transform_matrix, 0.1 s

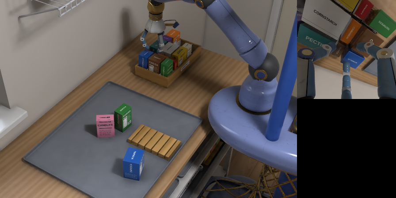R 583 -92 145, -1 0 -100, -1 100 0, 50, tips 0 -33 147, 29 16 147, -29 16 147. Base. Camera -266 1371 1273, 39 -65 -65, -85 -52 1
matrix: -1.000 -0.006 -0.006 0.583 -0.006 1.000 0.003 -0.092 0.006 0.003 -1.000 0.145; gripper: 0.050; thumb: 0.000 -0.033 0.147; index: 0.029 0.016 0.147; middle: -0.029 0.016 0.147
base: 0.000 0.000 0.000

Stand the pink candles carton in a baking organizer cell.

matrix: -1.000 -0.013 -0.006 0.578 -0.013 1.000 0.003 -0.038 0.006 0.003 -1.000 0.143; thumb: 0.000 -0.034 0.147
